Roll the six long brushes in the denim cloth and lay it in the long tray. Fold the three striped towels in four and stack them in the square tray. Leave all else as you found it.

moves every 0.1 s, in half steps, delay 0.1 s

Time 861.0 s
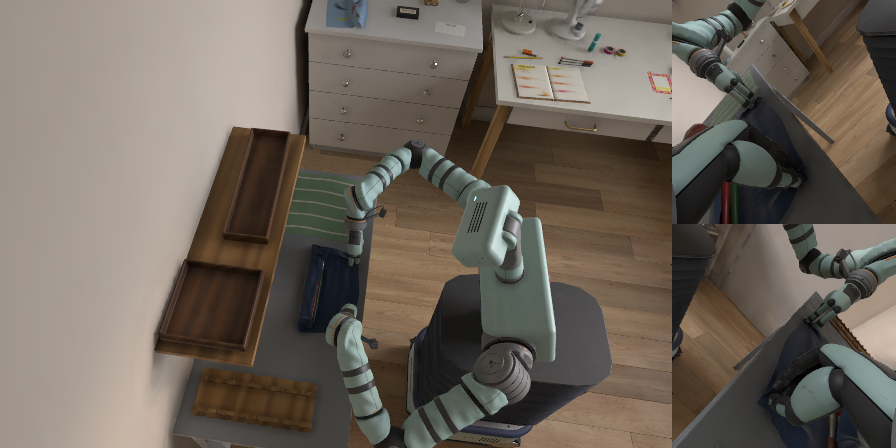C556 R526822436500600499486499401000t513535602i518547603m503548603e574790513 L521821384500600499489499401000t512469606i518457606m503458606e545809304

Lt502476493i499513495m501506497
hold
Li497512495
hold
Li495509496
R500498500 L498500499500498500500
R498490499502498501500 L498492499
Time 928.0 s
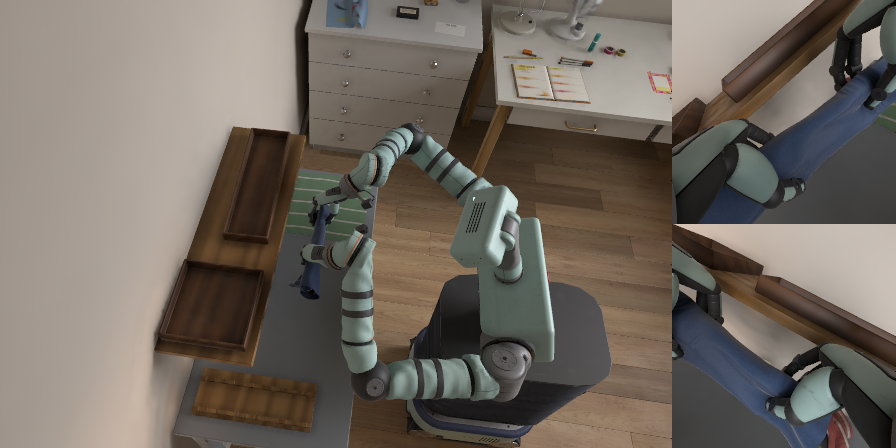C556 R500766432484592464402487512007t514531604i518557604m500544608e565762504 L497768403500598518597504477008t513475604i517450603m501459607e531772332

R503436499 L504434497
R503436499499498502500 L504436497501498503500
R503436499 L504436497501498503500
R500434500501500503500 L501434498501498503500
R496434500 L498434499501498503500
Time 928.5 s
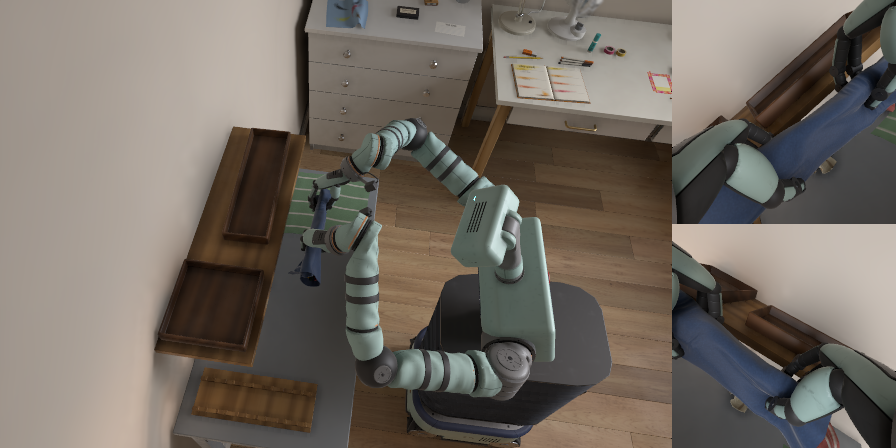C556 R500749432483592464402486511007t514531604i518557604m500544608e564753500 L497751403498598518597506478008t514475604i517450603m501459607e532759335

R496436500501500503500 L497436498e510470528
R495440502 L496440500501498503500
R495452502501500503500 L496452500500498504500
R497466501 L498464499
R501480498 L501480498
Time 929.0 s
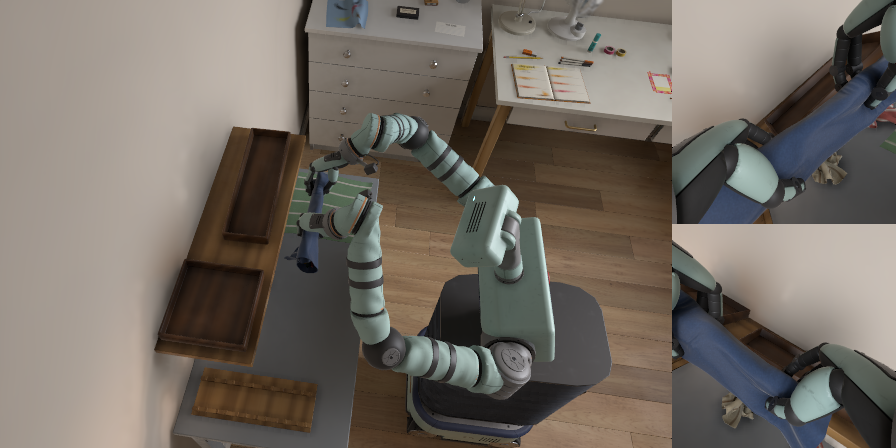C556 R498735433482592464402484510007t514531604i518557604m500544608e563745494 L495736404496598518597508479008t514475604i517450603m501459607e536748342

L502492497
hold
hold
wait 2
B501499500
B505493500
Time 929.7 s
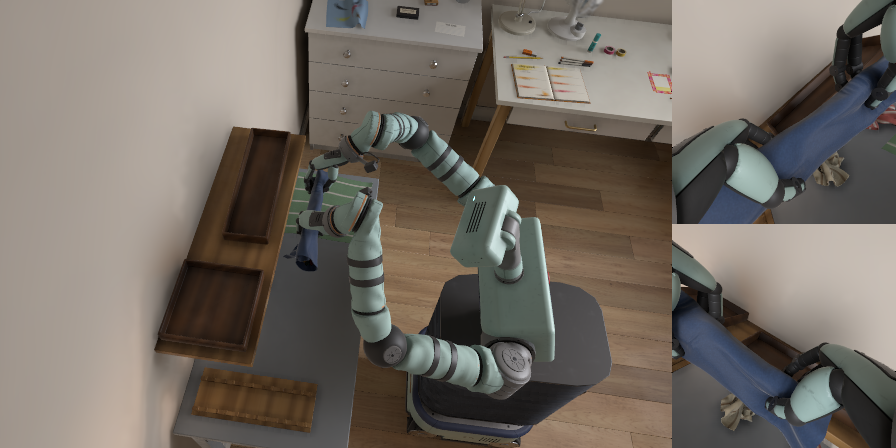C556 R498734433481592465402484510007t514531604i518557604m500544608e563744493 L495735404495598518597508479008t514475604i517450603m501459607e536747342

B512482500
B521470500
B528460500
B531455500
B531455500
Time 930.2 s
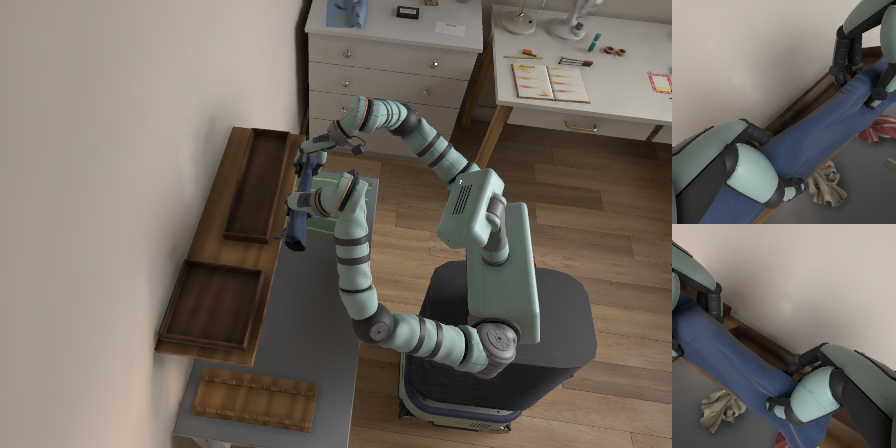C556 R489734448481592465402484510007t514531604i518557604m500544608e556745506 L486735419496598518597508479008t514475604i517450603m501459607e529747356

B529459500
B523467500
B515479500
R506494490 B506491500
hold
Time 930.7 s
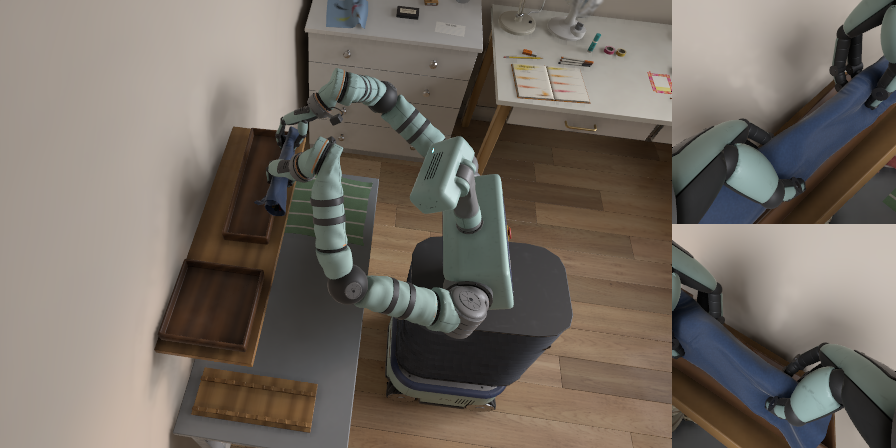C556 R479734468481591464402484510007t514531604i518557604m500544608e545744527 L476735439496598517597508479008t514475604i517450603m501459607e518747376

hold
hold
hold
hold
hold
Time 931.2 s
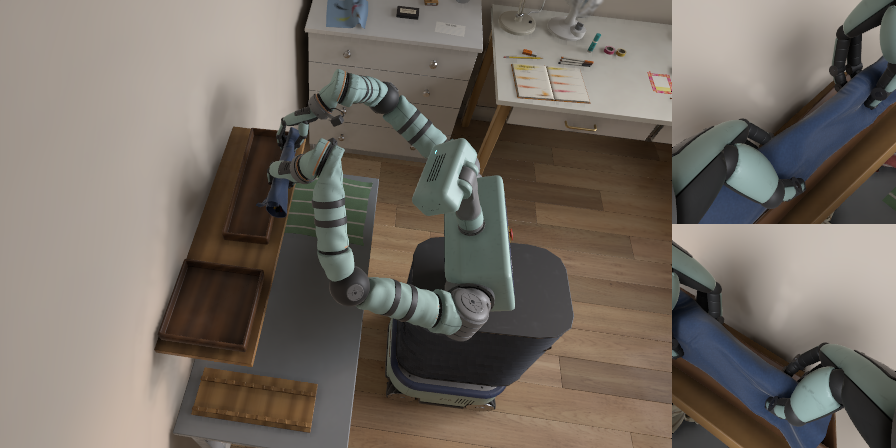C556 R479734467481592464402484510007t514531604i518557604m500544608e545745527 L476735438496598518597508479008t514475604i517450603m501459607e518747377

hold
hold
hold
hold
R492498502 L493498501
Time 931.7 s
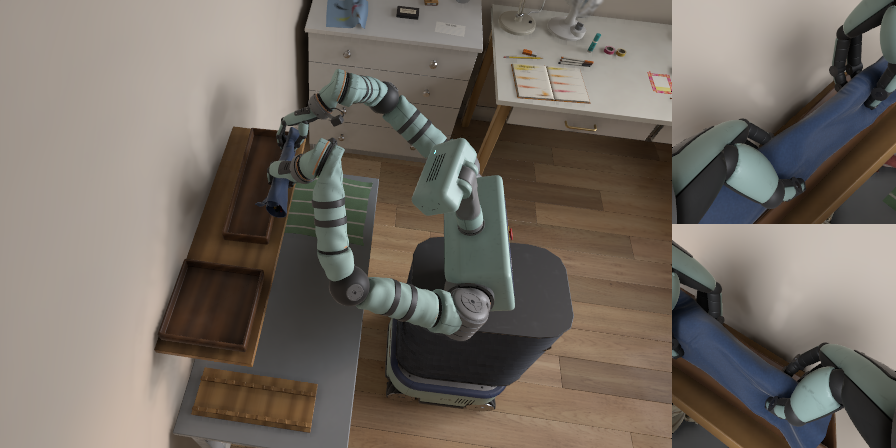C556 R480734467481592465402484510007t514531604i518557604m500544608e545744527 L476735438495598518597508479008t514475604i517450603m501459607e518747377

R485498503 L485496503
R479498504 L479496504
R477498505 L477498505
R475498504 L477498505
R477498505 L477498504
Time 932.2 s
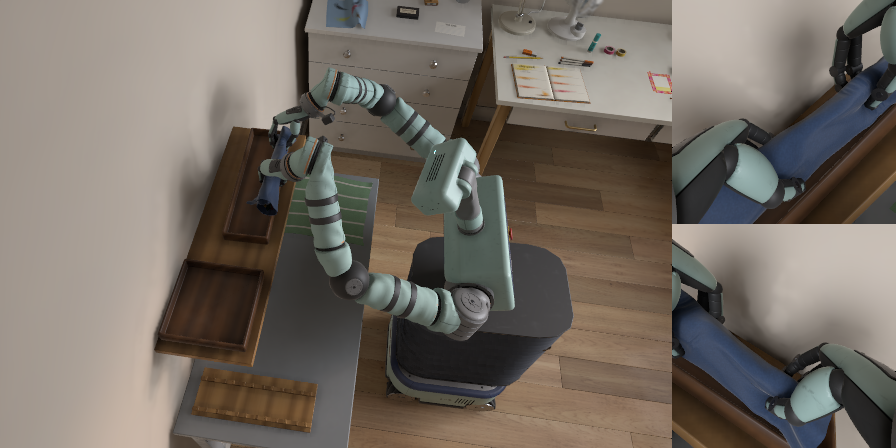C556 R474734468481592464402484510007t514531604i518557604m500544608e543745525 L470735440496598518597508479008t513475604i517450603m501459607e518747380

R477498505 L477498504
R477502505 L477500504
R479508504 L480508503
R484514505 L483514502
R487518502 L487520502
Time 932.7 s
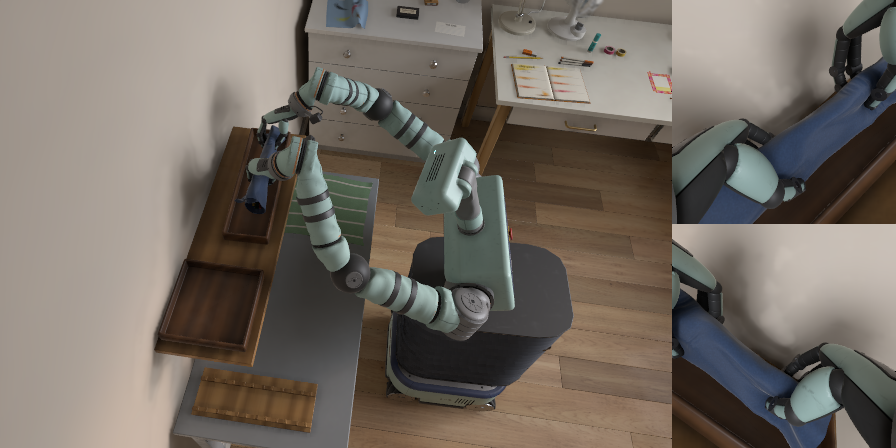C556 R467736470481592464402484510007t514531604i518557604m500544608e541747522 L464737441496598518597508479008t514475604i517450603m501459607e519747385

R493522501 L493522501
R496524500 L497522498
R498524499 L498524499
R498524499 L498524499
R498524499 L498524499
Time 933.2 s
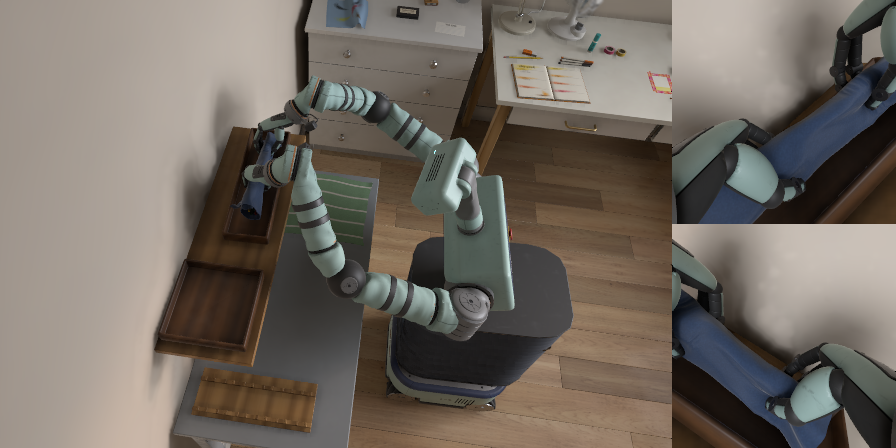C556 R464743470481592465402484510007t514531604i518557604m500544608e540751524 L461744442495598518597508479008t513475604i517450603m501459607e517752383

R498520499 L498522499
R497518501 L498518499
R498512499
L501500498
hold
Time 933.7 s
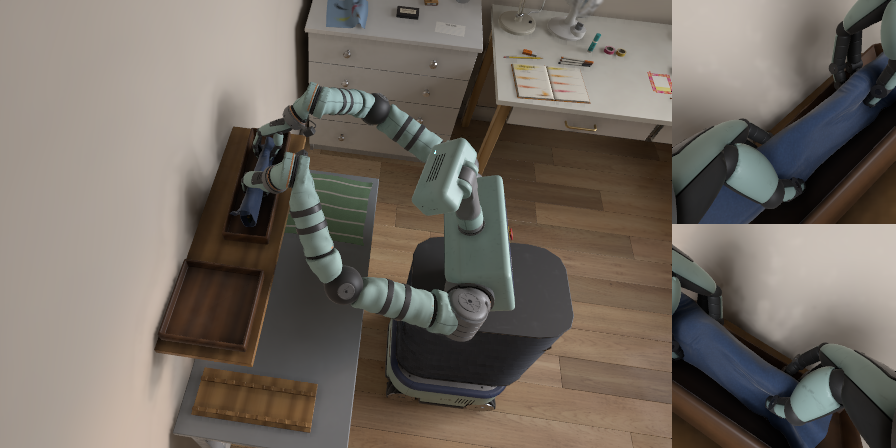C556 R463747471481591464402483510007t514532603i518557604m500545608e540754526 L460749442495598518597508479009t513475604i517450603m501458608e515756382

hold
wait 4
Rt500508497m503491495 L503498499t500490497i500499500m503506496
R501502498t499496500i500506501m502503498 Lt500500499i500492502m501494499
R501500498t498482501i500511501m502519498 Lt499512500i500483502m501478499
R501498498t498477501i500513501m501522498 Lt499516501i500482502m500476499
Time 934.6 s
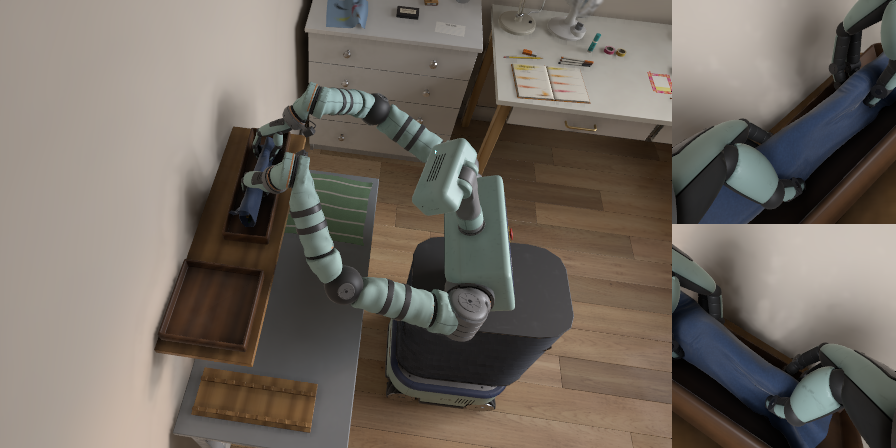C556 R463748471481592464402484510010t515531603i518559604m502547607e539754525 L460749442496598518597508479013t513475603i517446604m503455607e515757382

R503496499t498475501m502519498 L503494499t499517501m502479498
Rt497476500m501512498 L504494497t500509500m501487498
Rt498487499m501506499 Lm501494499
Rt499498500
Rt499502500
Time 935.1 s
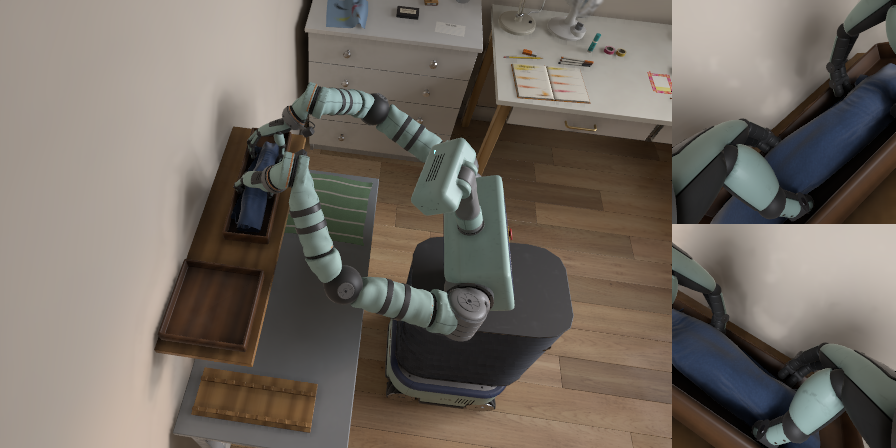C556 R463748471481592465402484510053t513505604i518570605m503570605e539754525 L459749442495598518597508479050t513492604i517430606m504429605e515756382

Rt500505501i500496500m500498500
Rt501510500i500492500m500496500
Rt501514499i500489499m500494499
Rt501510499i500493499
Ri500496500m500495500
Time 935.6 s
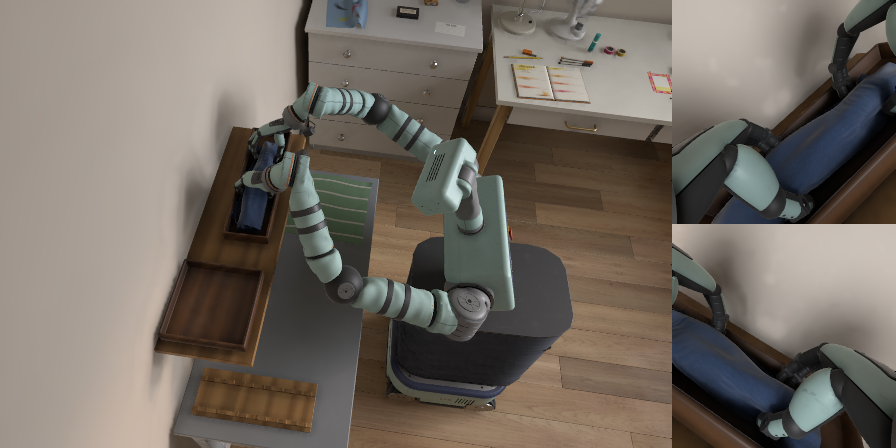C556 R463747471481592465402484510036t513516604i518562605m503566604e539754525 L459749442495598518597508479050t513492604i517430606m504429605e515756382

Rt500501500i500498500m500496500
Rt499499501m500496501
Ri500499500
hold
Rm500498500
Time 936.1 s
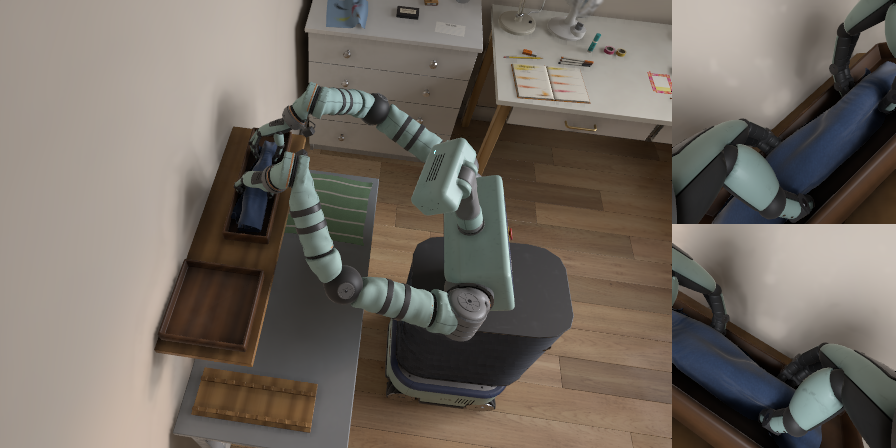C556 R463747471481592465402484510030t513517604i518559605m503561605e539754525 L459749442495598518597508479050t513492604i517430606m504429605e515756382

Ri500499501
hold
Rm500499500
Rt500501500i500499500m500498500
hold
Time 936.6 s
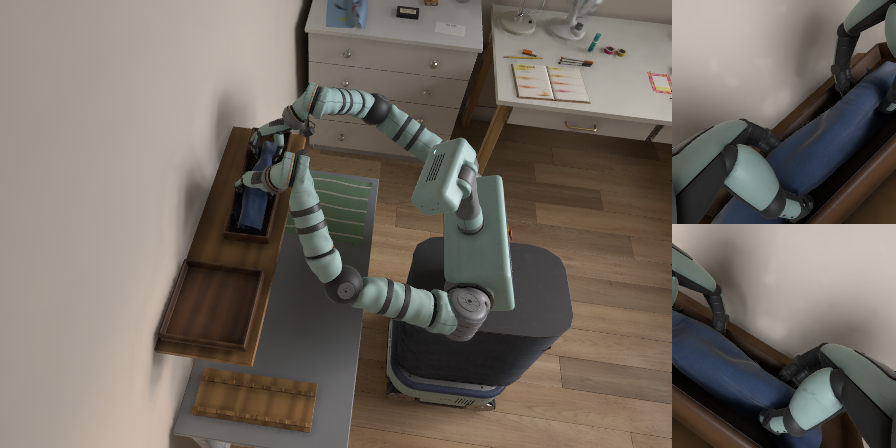C556 R463747471481592465402484510029t513517605i518558606m503559605e539754525 L459749442495598518597508479050t513492604i517430606m504429605e515756382

Ri500499500
hold
Ri500499500
Rm500499500
hold
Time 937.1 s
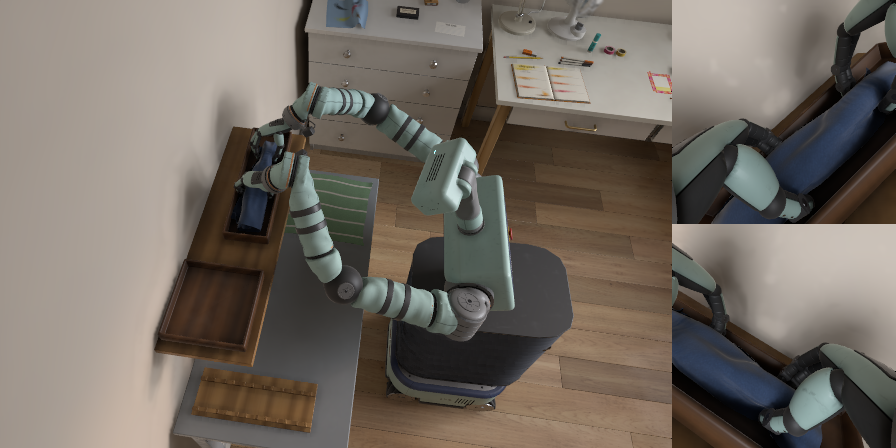C556 R463747471481592465402484510028t513517605i518557606m503558605e539754525 L459749442495598518597508479050t513492604i517430606m504429605e515756382

Rt500502500
Ri500499500m500499500
hold
hold
Ri500498500m500498500
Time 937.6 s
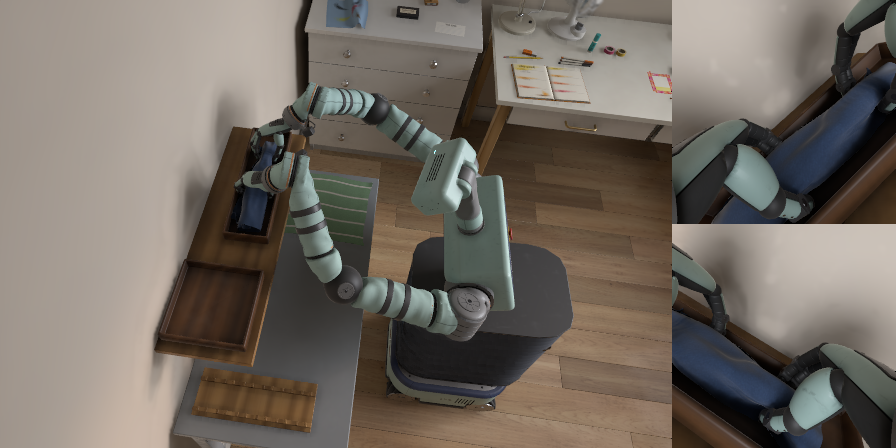C556 R463747471481592465402484510027t513518605i518557606m503558605e539754525 L459749442495598518597508479050t513492604i517430606m504429605e515756382

hold
Rt500502500
hold
hold
Rt500503499m500498499
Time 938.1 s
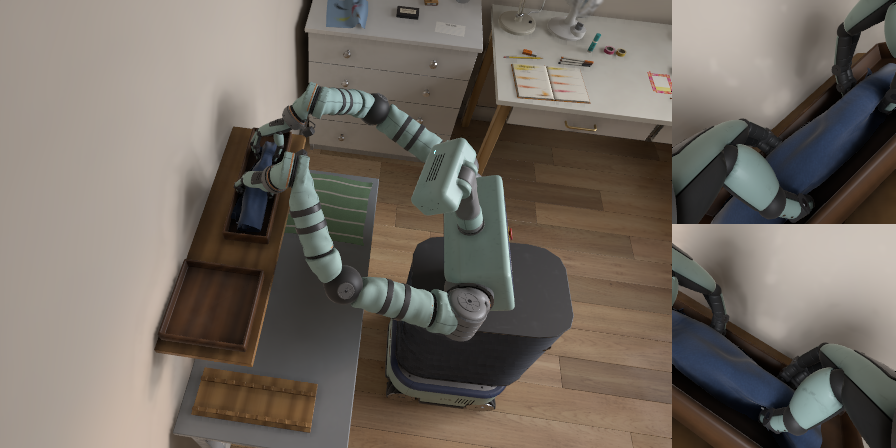C556 R463747471481592465402484510026t513518605i518556606m503557606e539754525 L459749442495598518597508479050t513492604i517430606m504429605e515756382

Ri500498499
hold
Rt500502500
Rm500499500
hold
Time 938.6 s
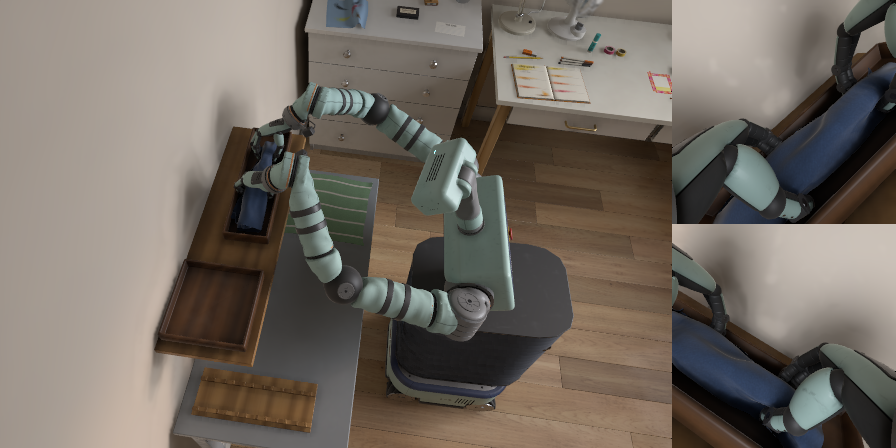C556 R463747471481592465402484510024t513519604i518555605m503556605e539754525 L459749442495598518597508479050t513492604i517430606m504429605e515756382

hold
hold
R504496497t500501500i500501500m500501500
R504494497t500495500i500507500m500506500
R505494498t500490500i500513500m500513500
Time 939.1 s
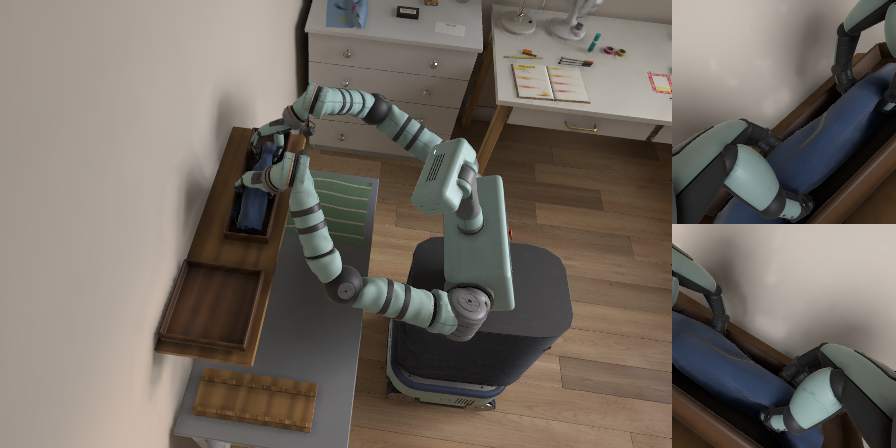C556 R463747471481592465402484510024t513519605i518556605m503557605e539754525 L459749442495598518597508479050t513492604i517430606m504429605e515756382

R505494498t500489500i500514500m500513500
R505494498m500510500
hold
hold
hold
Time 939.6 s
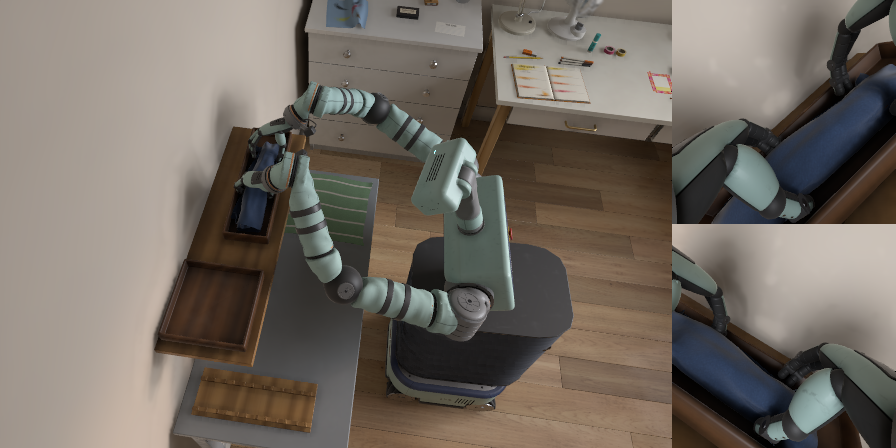C556 R464747471481592465402484510050t513508605i518571605m503571605e540754525 L459749442495598518597508479050t513492604i517430606m504429605e515756382

hold
R504496497
hold
hold
hold
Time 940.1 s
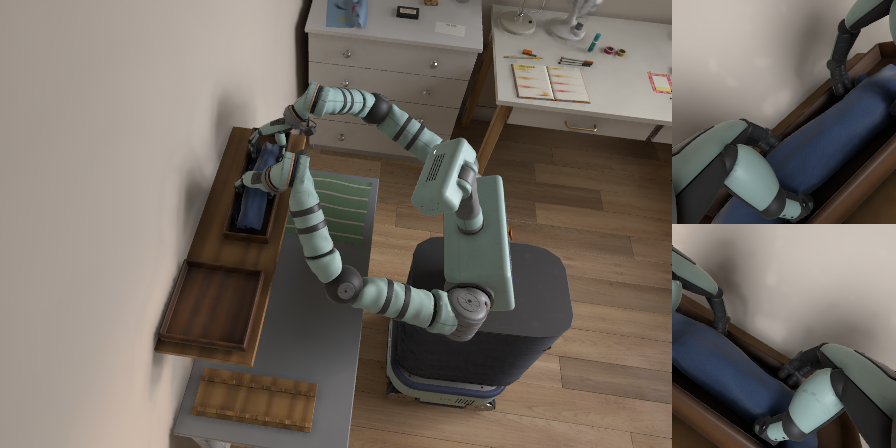C556 R464747471481592465402484510050t513508605i518571605m503571605e540754525 L459749442495598518597508479050t513492604i517430606m504429605e515756382

hold
R503488499t500497500i500503500m500503500 L504488497t500503501i500496500m500497500
R503480499 L504478497
R504474497 L505472498t500502500
R504474497 L505470498
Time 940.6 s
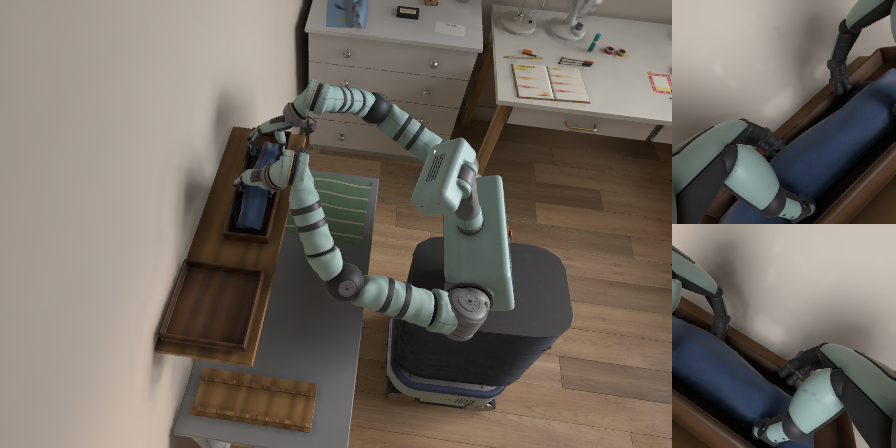C556 R464744471481592465402484510055t513506605i518573605m503573605e540752525 L459746442495598518598508479056t513495605i517427606m504427605e516755383

R504474497 L504472497
R505474498 L504472497
R509476500 L507474495
R513476501 L514474492
R518478501 L517478486
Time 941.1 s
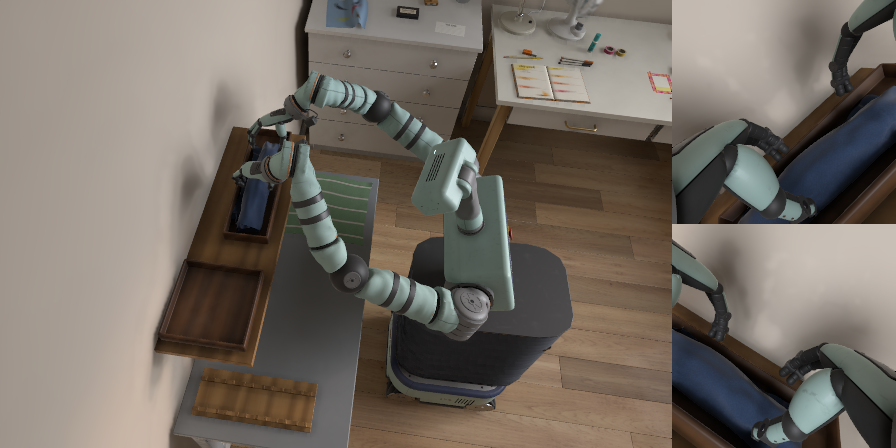C556 R465738471481592465402484510056t513505605i518573605m503574605e540749522 L460740441495598518597508479056t513495604i517426606m504426605e518749385

R520482502 L520482484
R522484501 L523484483
R522484501 L523484483
R521484503 L521484482
R523484504 L520484484
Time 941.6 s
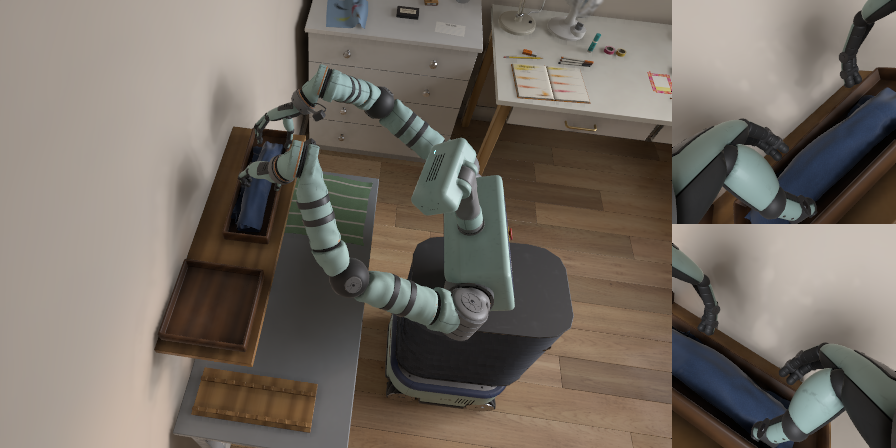C556 R470734472481592465402484510056t513505605i518574605m503574605e542746524 L465735438495598518597509479056t513495604i517426606m504426605e518747382

R522484501 L520484484
R520486502 L519486486
R513490501 L514492492
L506496497
hold
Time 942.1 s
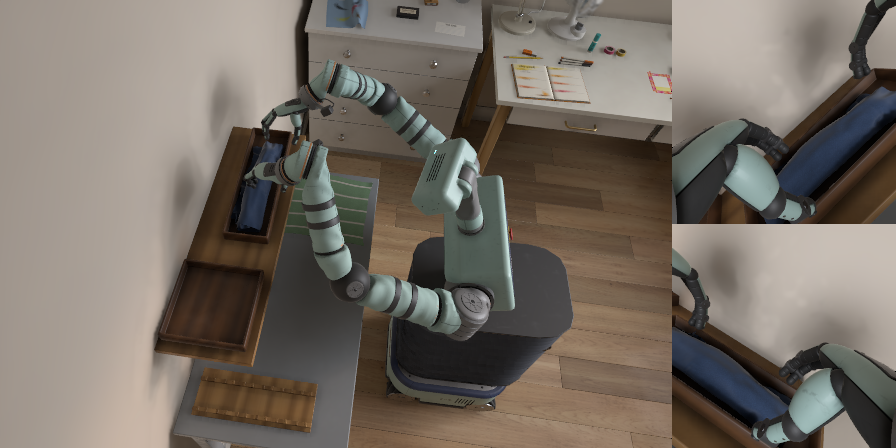C556 R474731472481592465402484510056t513505605i518574605m503574605e544745526 L469733435495598518597509479056t513495604i517426606m504426605e518746379

hold
hold
B495507500
B488519500
B480532500
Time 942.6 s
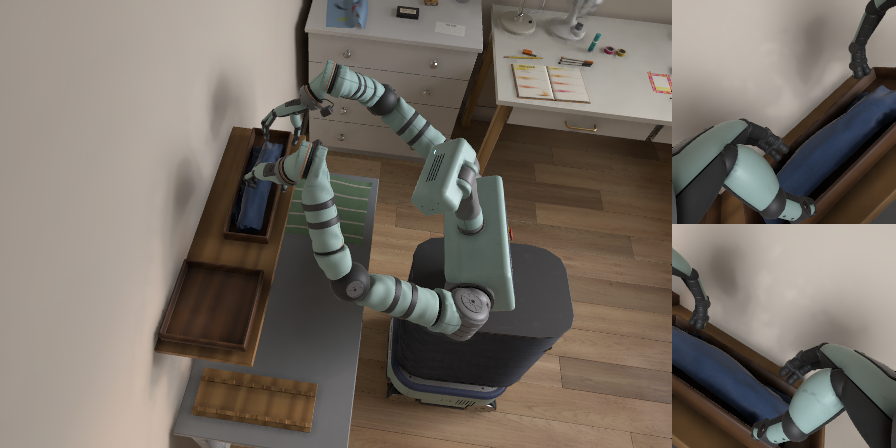C556 R474732472482591464402484510056t513505605i518574605m503574605e544745525 L469733434496598517598508479056t513495604i517426606m504426605e519746378

B474541501
B470546501
B470546500
B472542500
B478534500
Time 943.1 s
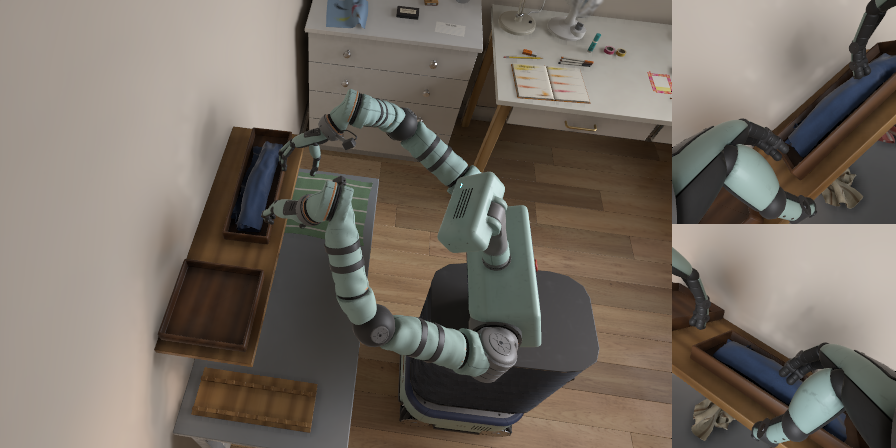C556 R487731444481592465402484510056t513505605i518574605m503574605e556744501 L482732407495598518597509479056t513495604i517426606m504426605e530746354

B486522501
B494510501
hold
hold
hold
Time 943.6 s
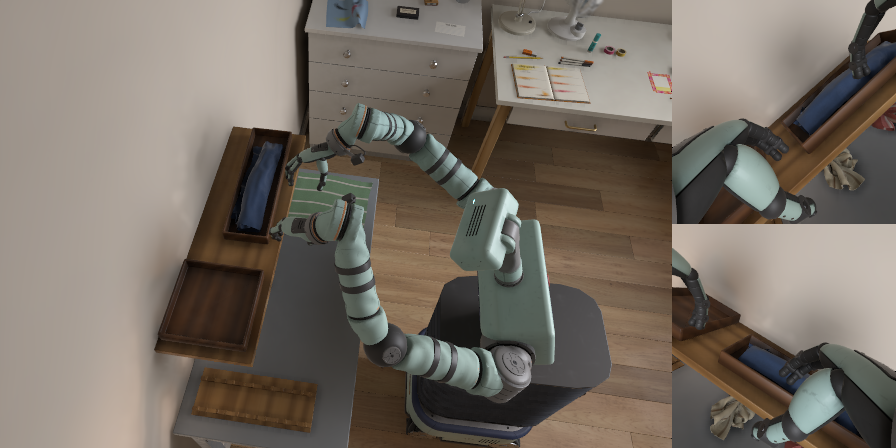C556 R490732437481592464402484510056t513505605i518574605m503574605e561745490 L485733399495598518598508480056t513495604i517426606m504426605e536746343

hold
hold
hold
hold
hold
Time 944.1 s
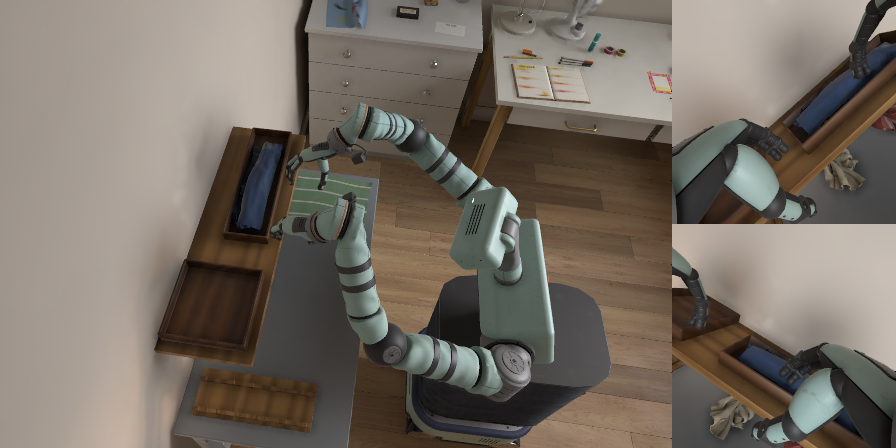C556 R491731436481592465402484510056t513505605i518574605m503574605e561745490 L486733399495598518598509480056t513495604i517426606m504426605e536746343

hold
R512504500502498501500t500503500i500496500m500497500 L511504492502502501500t500496500i500502500m500503500
R522516501504496500500t500508500i500491500m500492500 L519514486501504503500t500490500i500507500m500508500
R532528504509494500500t500501500i500498500m500497500 L528526479503508504500t500494500i500511500m500511500
R537540507511492501500t500506500i500497500m500498500 L535538474503510504500t500495500i500510500m500505500
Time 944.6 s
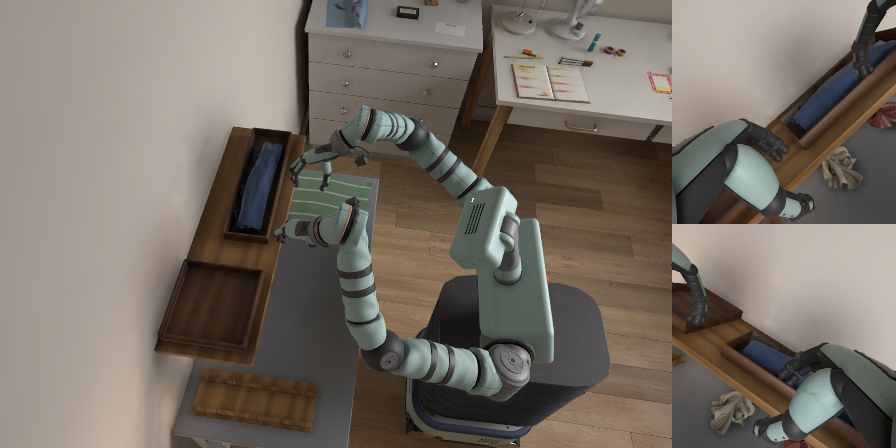C556 R494734437482592466402483508047t513509605i518568605m503570605e562746492 L488735397494598518597510478047t513490604i517430606m504431605e535749340

R541556509511490501500t500501500i500498500m500498500 L539554471502512505500t500496500i500505500m500505500
R538568510511488501500t500504500i500495500m500495500 L535566474503514506500i500502500
R528576507508490502500t500504500i500495500m500495500 L525574480503512506500t500496500e489584457
R516580504507492504500t500504500i500496500m500495500 L513580484502508505500t500498500i500503500e492588473
R509584505504492505500t500501500i499500500m500499500 L508584490502506505500t500493499i500506499m500503499
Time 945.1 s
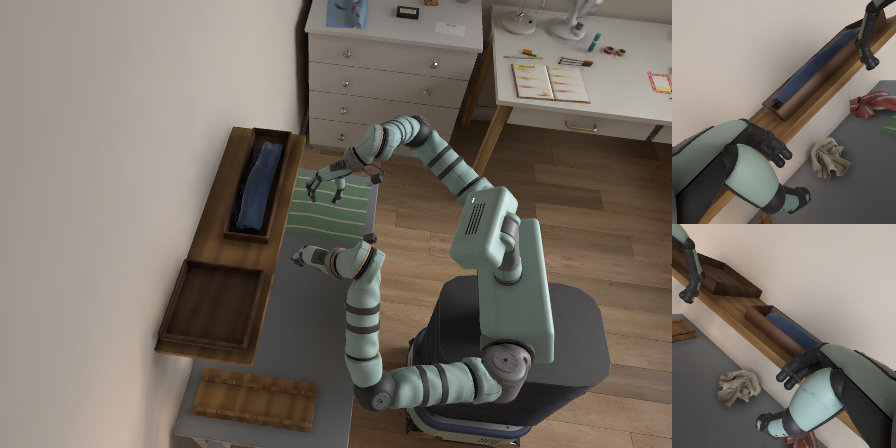C556 R502753440481594473402480497039t513513605i518564605m503565605e567755504 L496753391489597522593518468034t513485604i517437606m504438605e531765325

R506584506504492505500t500506499i500496499m500497499 L506584494503506504500t500499500i501500500m499500500
R506582506504492505500t500502500i500499500m500499500 L504582493502506505500i500498500
R504582505504492505500t500504500i500497500m500498500 L502582492502506505500m500499500e511594488
R497582501503492506500t500508499i500495500m500496500 L496584495503506506500
R487582499503494506500t500499500i500501500m500499500 L487582499503508506500
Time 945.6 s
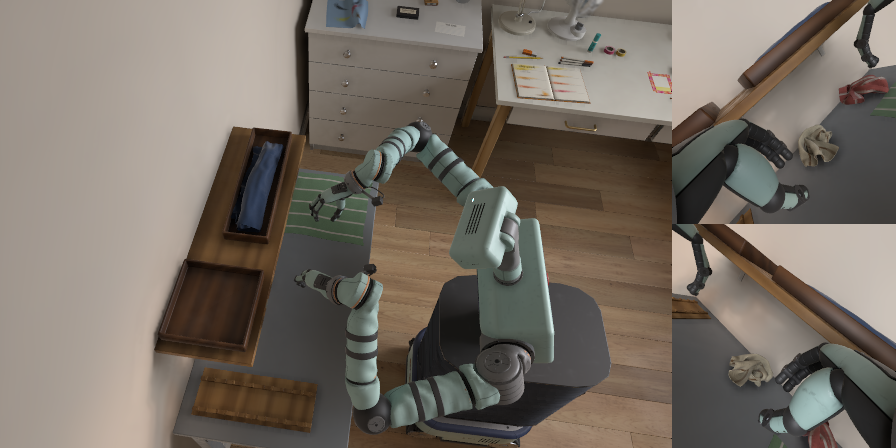C556 R503777441478594476404475489031t513518604i518561605m503562605e572768512 L496777390485596525590523463032t513483604i517438605m503438605e533789318

R476578498502492508500t500498500i500502500m500501500 L477578504502508508500
R470574497502492508500 L469574506504508509500
R469566499502494508500 L471566507504508509500
R472556496502494508500 L474556506504506509500
R479540497502496505500 L480542503503504506500
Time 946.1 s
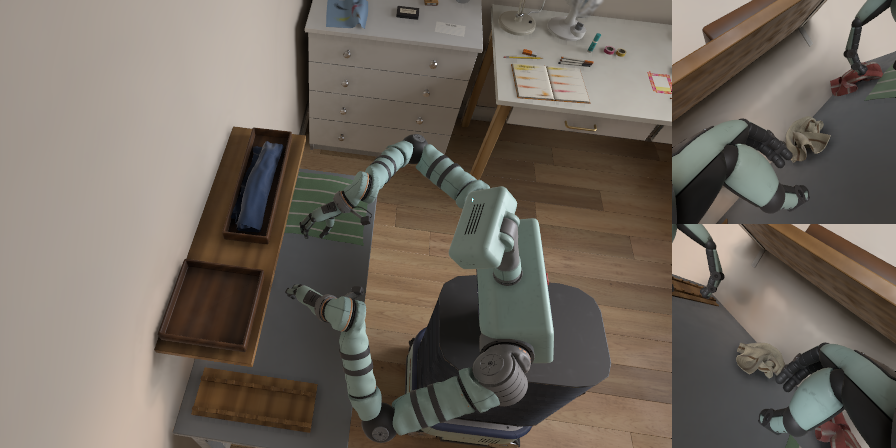C556 R495798441473593476407468482032t513517604i518562605m503562605e573783513 L488797391480593529585532458033t513483604i517438605m504438605e539811318

R488526498500498504500 L487526502503504504500e514528508
R497512498501498503500 L496510500501502503500
R501500498 L502500501
hold
hold
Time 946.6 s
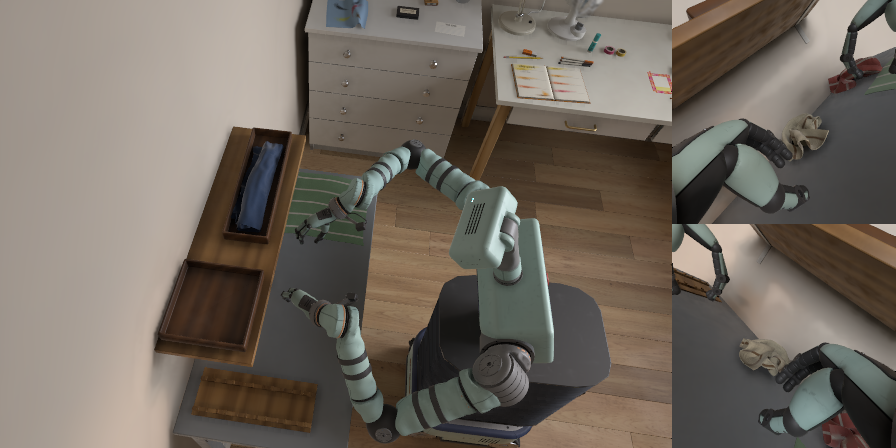C556 R492803441471593476408466480032t513517604i518562605m503562605e572788512 L486803392478592531583535456033t513483604i517438605m504438605e543818319

R492502493500496504500
R483508489501492507500
R478510486501488510500
R475512484502486513500
R475514484502484513500
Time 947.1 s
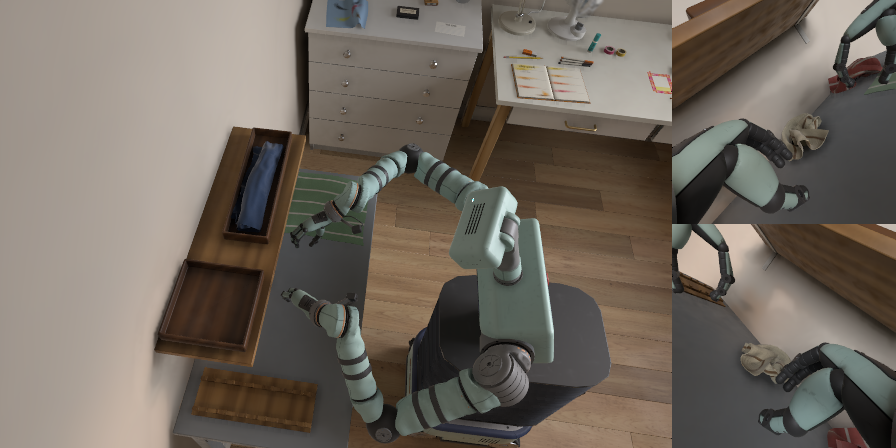C556 R488805438467591475412461473032t513517604i518562605m503562605e571791510 L486803392478592531583534456033t513483604i517438605m504438605e543818319

R473514483502484513500
R473514483501486514500
R474514481501486514500
R475512484502484513500
R475512484500484512500
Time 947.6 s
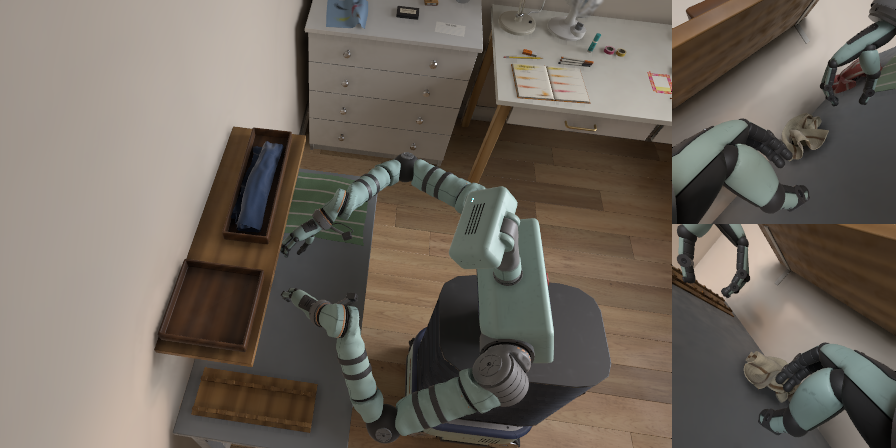C556 R480810434460587471422451460033t513517604i518562605m503562605e568797506 L486803392478592531583534456033t513483604i517438605m504438605e543818319

R473514483500486512500
R473514483502486513500
R474514481501488510500
R476516482501492507500
R477516480
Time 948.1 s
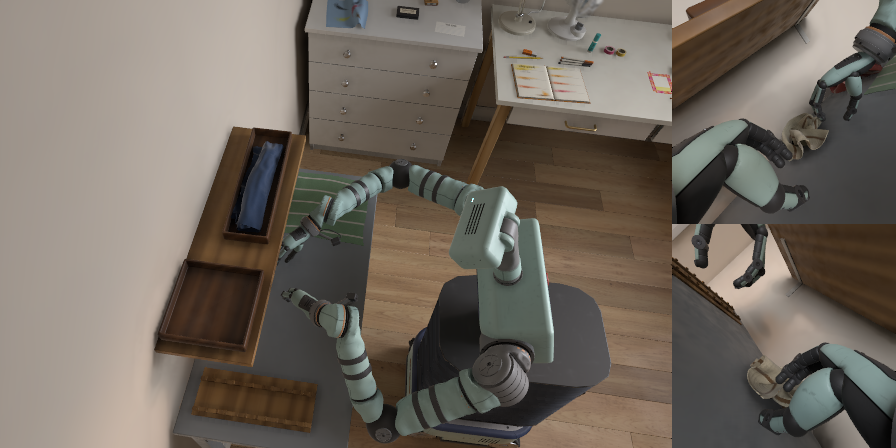C556 R471814429456583467433445450033t513517604i518562605m503562605e564799501 L486803392478592531583534456033t513483604i517438605m504438605e543818319

R478514478
R478510478
R476506477
R478502478
R484498484
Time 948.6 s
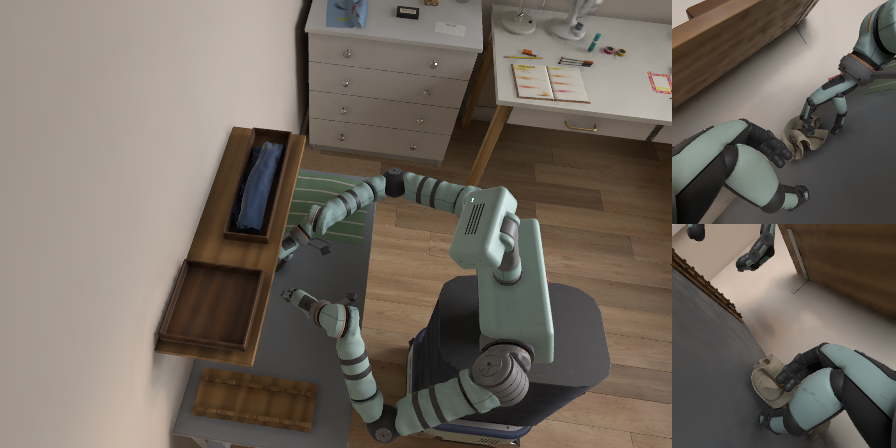C556 R464818423456583466434444450032t513517604i518562605m503562605e559801494 L486803392478592531583534456033t513483604i517438605m504438605e543818319

R491498491
Rt500499500
hold
Rt500498500
Rt500502500i500498500m500497500
Rt500504500i500496500m500495500
Rm500495500
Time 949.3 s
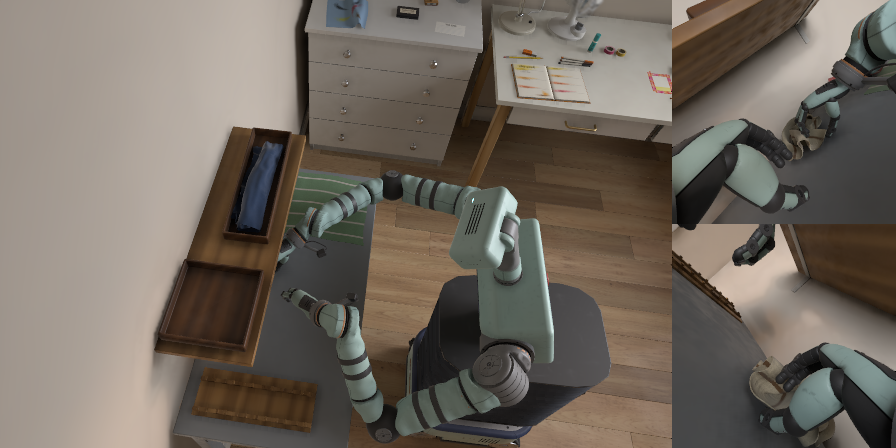C556 R462818422456583466434444450032t513518604i518562605m503562605e557800491 L486803392478592531583534456033t513483604i517438605m504438605e543818319

Rt500503500i500496500m500495500
Rt500503500i500496500m500495500
Rt500503500i500496500m500495500
Rt499503500i500496500m500495500
Rt499503500i500496500m500495500
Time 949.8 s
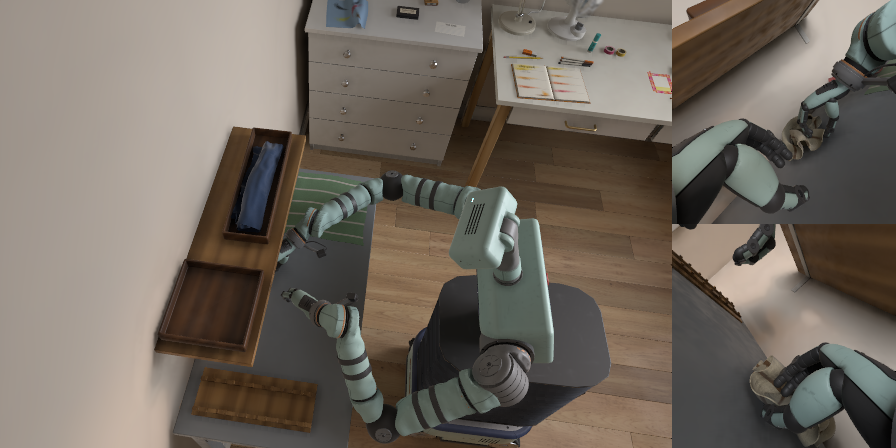C556 R462818422456583466434444450020t513523604i518556605m503554605e557801491 L486803392478592531583534456033t513483604i517438605m504438605e543818319

Rt500503500i500496500m500495500
Rt500504500i500496500m500495500
Rt500504500i500496500m500495500
Rt500504500i500496500m500495500
Rt500504500i500495500m500495500
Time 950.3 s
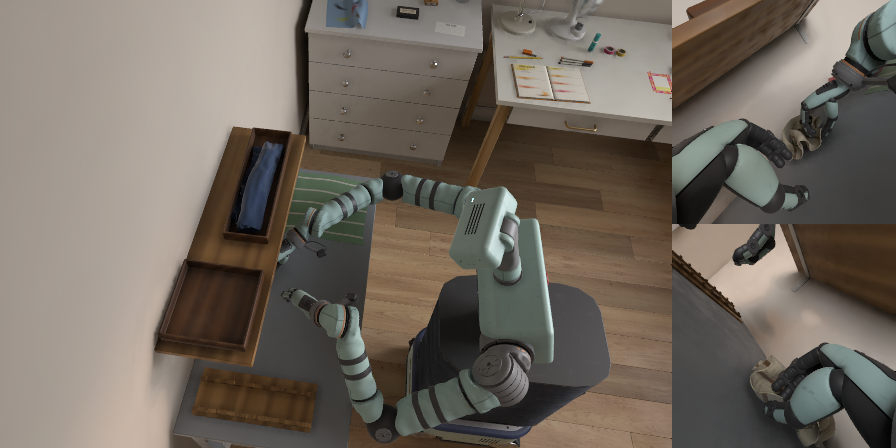C556 R462818422456583466434444450009t513527604i518550605m503547605e557801491 L486803392478592531583534456033t513483604i517438605m504438605e543818319

Rt500504500i500495500m500494500
Rt500504500i500495500m500494500
Rt500504500i500495499
Rt500505500i500495499
Rt500506500i500495499
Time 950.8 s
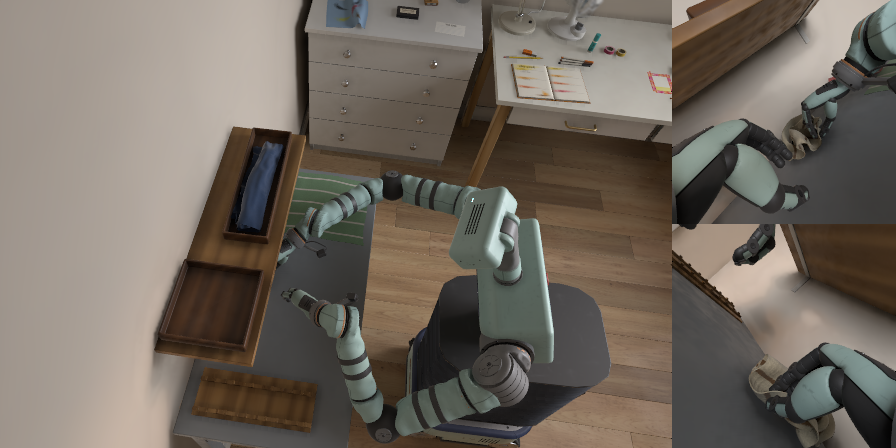C556 R462818422456583466434444450000t513531605i518544605m503540606e557801491 L486803392478592531583534456033t513483604i517438605m504438605e543818319

Rt500503500
Rt500504499i500497499m500497498
Rt500511496i499493497m501495497
Rt501518493i498490496m501493496
Rt501522491i498488495m501493496
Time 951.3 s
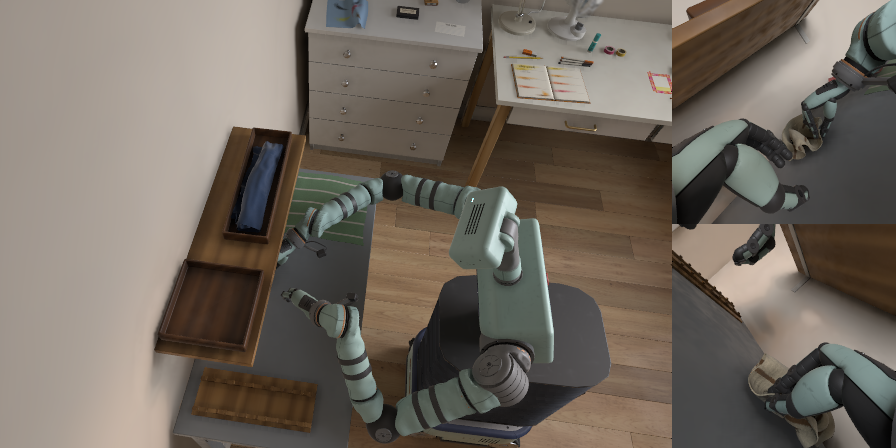C556 R462818422456583466434444450000t513531606i518542605m503540606e557801491 L486803392478592531583534456033t513483604i517438605m504438605e543818319

hold
hold
hold
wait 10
R515492502501502498500 L506494494501500498500
R529486502500504496500 L510492490502500497500
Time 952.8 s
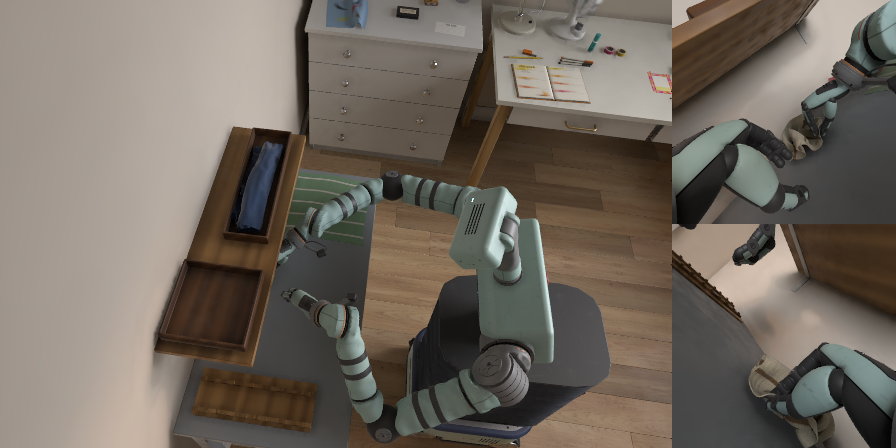C556 R462818422456583466434444450000t512532605i514542605m503539606e557801491 L486803392478592531583534456033t513483604i517438605m504438605e543818319

R545478505502508492500 L515490485506500494500
R558474507502510488500 L521488479507500492500
R565470506502510488500 L523486476506500490500
R568470506502510488500 L523486476506500490500
R565466506503512486500 L524486477508498490500
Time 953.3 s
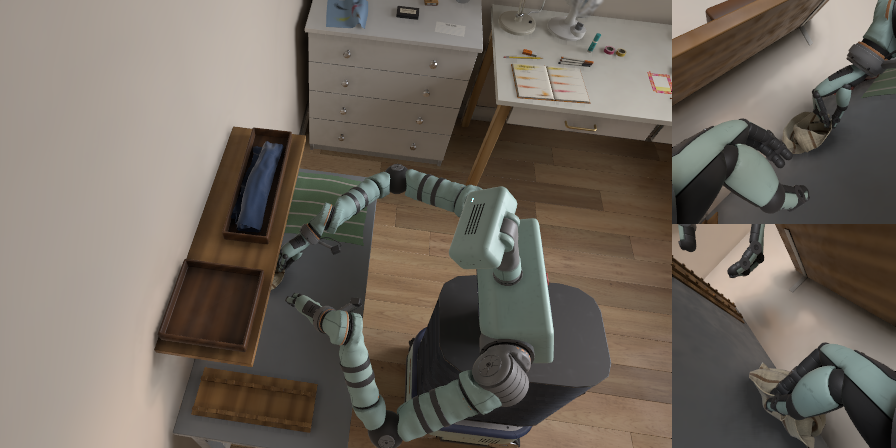C556 R474813423460587471426451454000t512532605i514542605m503539606e561800498 L490801388484592535585531458033t513483604i517438605m504438605e544817314

R563460505502512485500 L529486477508498490500
R560452503502512485500 L527486481510500490500
R554448502501512482500 L525484484510502490500
R549442502501512482500 L525486484509502491500
R546440500500512484500 L526486487509500491500
